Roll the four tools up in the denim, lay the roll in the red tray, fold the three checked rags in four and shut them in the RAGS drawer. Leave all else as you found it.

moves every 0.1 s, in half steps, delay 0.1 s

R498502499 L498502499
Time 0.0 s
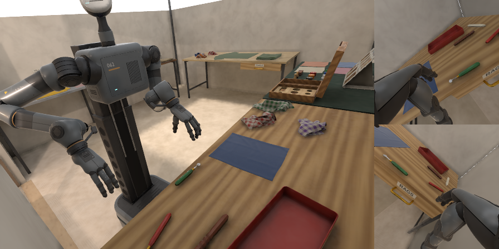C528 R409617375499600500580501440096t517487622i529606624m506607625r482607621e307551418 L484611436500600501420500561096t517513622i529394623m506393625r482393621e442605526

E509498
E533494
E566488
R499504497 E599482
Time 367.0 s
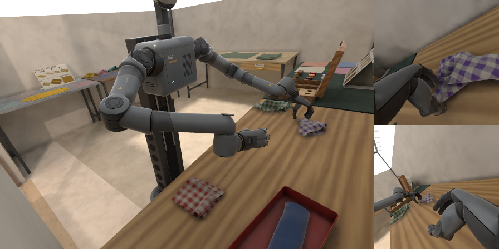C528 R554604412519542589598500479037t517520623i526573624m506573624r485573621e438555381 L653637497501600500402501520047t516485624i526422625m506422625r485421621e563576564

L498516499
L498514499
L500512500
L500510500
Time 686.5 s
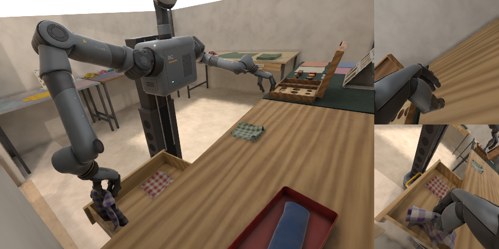C528 R410630371484597482562524575000t517537623i524553625m506553625r487548621e399501402 L615604536518598490413521545028t517475624i526431625m506431625r485431621e516555609

hold
hold
hold
hold
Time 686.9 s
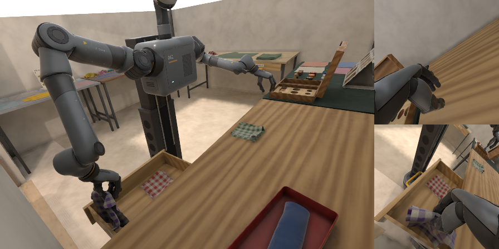C528 R410631371484597482562524575000t517537623i524553625m506553625r487548621e399502400 L615604536518598490413521545028t517475624i526431625m506431625r485431621e516555609

hold
hold
hold
hold
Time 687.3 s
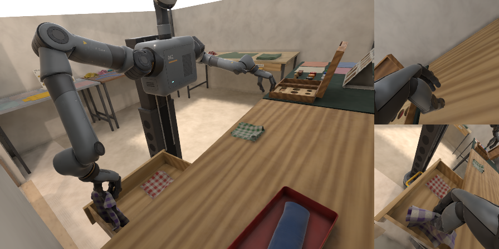C528 R410631371484597482562524575000t517537623i524553625m506553625r487548621e399502401 L615604536518598490413521545028t517475624i526431625m506431625r485431621e516555609

hold
hold
hold
R500504500
R499512502
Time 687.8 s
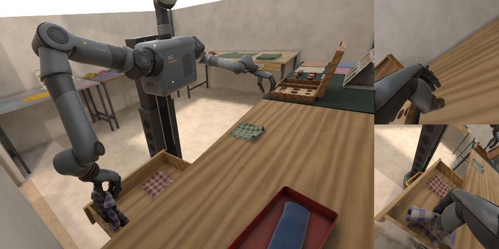C528 R410631371484597482562524575000t517537623i524553625m506553625r487548621e399502401 L615604536518598490413521545028t517475624i526431625m506431625r485431621e516555609

R499522502
R500532503
R502538504
R507534511
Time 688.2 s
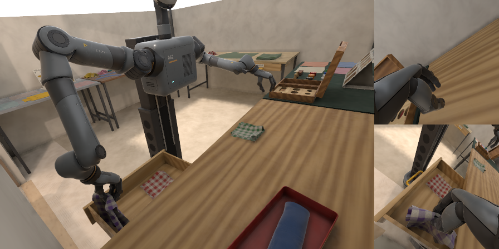C528 R410635371484597482562524575000t517537623i524553625m506553625r487548621e399505399 L615604536518598490413521545028t517475624i526431625m506431625r485431621e516555609

R511526517
R519520527499500502500
R527518533
R528518534496500502500
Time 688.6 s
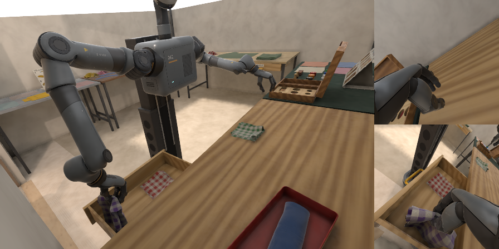C528 R412641374484597482562524575000t517537623i524553625m506553625r487548621e400508397 L615604536518598490413521545028t517475624i526431625m506431625r485431621e516555609

R528518532
R527518530497500500500
R524518531497500503500
R522518529
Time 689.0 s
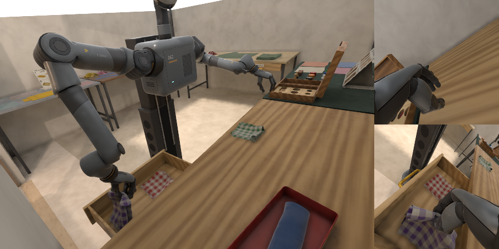C528 R418645382483596479561527575000t517537623i524553625m506553625r487548621e400509396 L615604536518598490413521545028t517475624i526431625m506431625r485431621e516555609

R522520529496500502500
R524520531496500502500
R524520531496500502500
R522520529497500503500i499484493
